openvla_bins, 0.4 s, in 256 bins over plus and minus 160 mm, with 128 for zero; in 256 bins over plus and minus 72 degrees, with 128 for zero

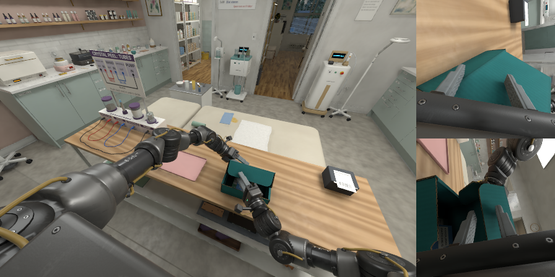R 151 182 692, -32 -63 70, 0 -74 -67, 36. L 186 138 804, 79 59 16, 32 -17 -93, 73. Base. Camera 735, 0 -76 -65

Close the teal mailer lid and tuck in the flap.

125 140 129 95 119 139 89 126 130 128 134 132 129 158 128 128 128
